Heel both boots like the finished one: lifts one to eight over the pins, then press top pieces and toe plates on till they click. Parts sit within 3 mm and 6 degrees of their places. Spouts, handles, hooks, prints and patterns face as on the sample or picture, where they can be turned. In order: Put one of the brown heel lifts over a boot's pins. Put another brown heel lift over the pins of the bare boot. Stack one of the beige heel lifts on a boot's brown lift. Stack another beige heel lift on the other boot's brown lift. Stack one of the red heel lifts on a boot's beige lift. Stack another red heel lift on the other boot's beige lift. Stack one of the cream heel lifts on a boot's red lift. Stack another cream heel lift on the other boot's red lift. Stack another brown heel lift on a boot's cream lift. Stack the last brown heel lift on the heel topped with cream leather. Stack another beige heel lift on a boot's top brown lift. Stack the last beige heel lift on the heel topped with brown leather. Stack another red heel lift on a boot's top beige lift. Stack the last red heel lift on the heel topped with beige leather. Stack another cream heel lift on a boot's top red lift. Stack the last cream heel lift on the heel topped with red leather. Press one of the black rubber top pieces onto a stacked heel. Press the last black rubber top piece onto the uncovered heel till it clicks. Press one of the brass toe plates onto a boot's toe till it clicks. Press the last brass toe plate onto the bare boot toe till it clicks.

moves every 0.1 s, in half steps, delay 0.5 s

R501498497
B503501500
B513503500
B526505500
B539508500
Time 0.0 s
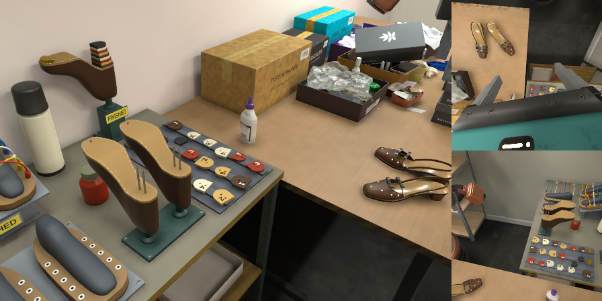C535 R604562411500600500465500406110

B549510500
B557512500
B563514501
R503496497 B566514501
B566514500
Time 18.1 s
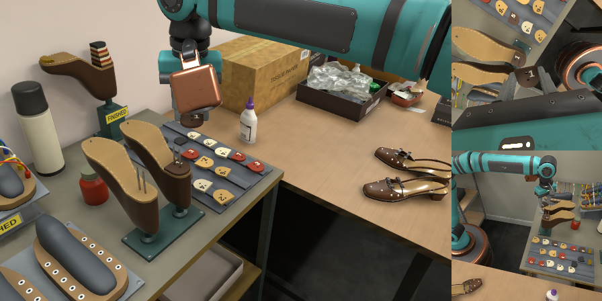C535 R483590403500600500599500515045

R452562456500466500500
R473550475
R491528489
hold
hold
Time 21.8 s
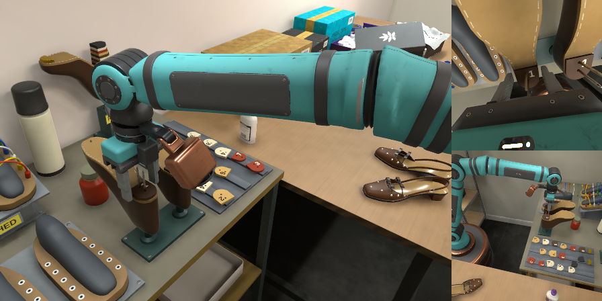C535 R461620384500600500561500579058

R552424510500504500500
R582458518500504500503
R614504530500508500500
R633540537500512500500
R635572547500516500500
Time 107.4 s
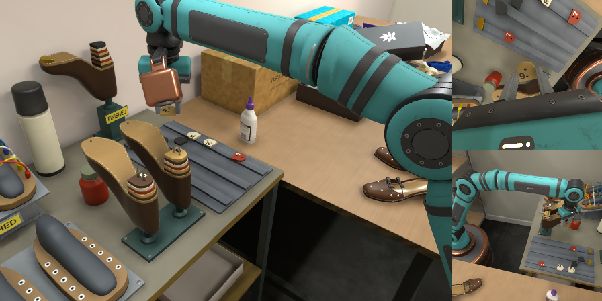C535 R468603437500600500599500488036

R492474412500602500500
R490482408500602500500
R490488408501602502500
R489496406501602502500
R490504408501602502500
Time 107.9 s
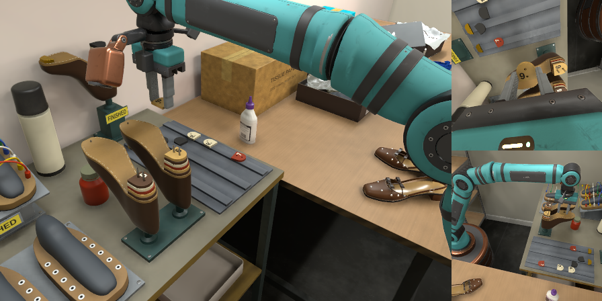C535 R466592424500600500572500431036

R488516405500602500500
R489528402500598500500
R488546405500584500500
R491560415501566502500
R495560439501542502500
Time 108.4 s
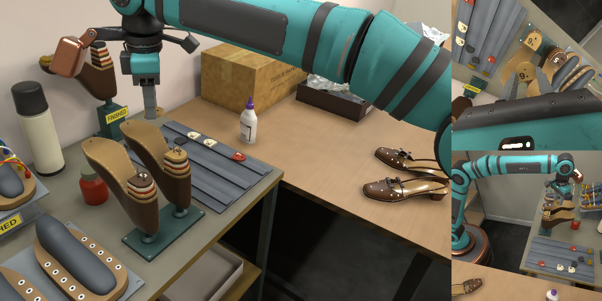C535 R464589407500600500509500400036

R497550464500524500500
R500530485
hold
hold
hold
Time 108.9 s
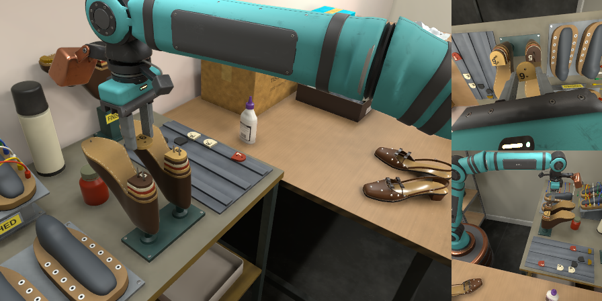C535 R462596388500600500448500415036

hold
hold
R502498499
hold
hold
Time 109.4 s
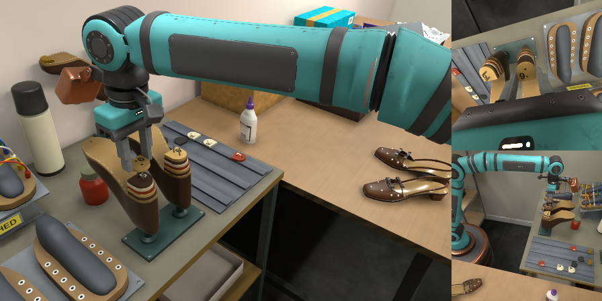C535 R461603384501600500439500421036

R503504501
R503510501
R503518501
R502524499
R502530499
R502532499
R502528499
R502520499
hold
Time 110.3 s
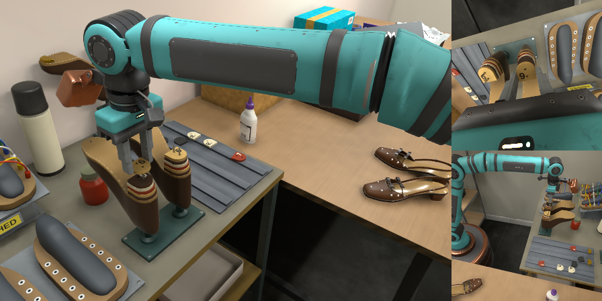C535 R461605384501600500439500421036

hold
hold
R502498499500500500513
R502496499
R502486499
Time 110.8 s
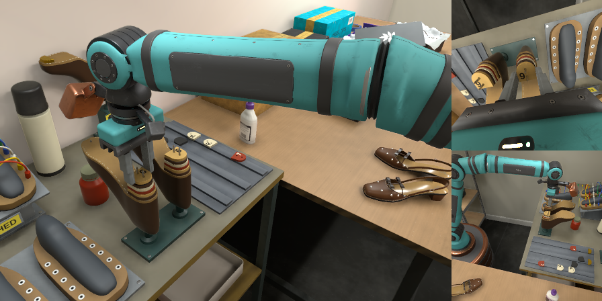C535 R461611384501600500439500421036

R502470499
R503442501
R507422506
R520412526
R537418549
R559442583
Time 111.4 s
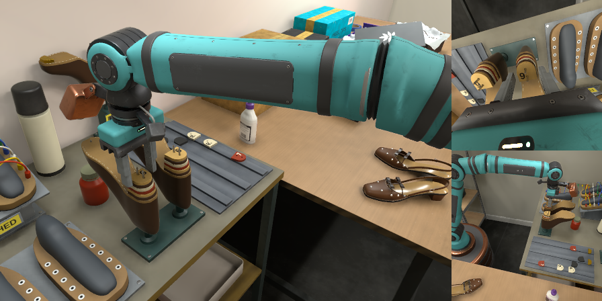C535 R461611384501600500439500421049

R576470606501498502500
R587500623500496500500
R592520628500494500500
R592538628500492500500
R589550627500490500500
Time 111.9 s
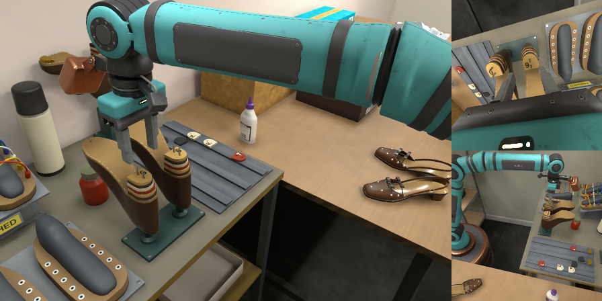C535 R463598387501600500439500421049

R588560625502490499500
R587568621502490499500
R583576618502490499500
R582582615502488499500
R579588609502488499500
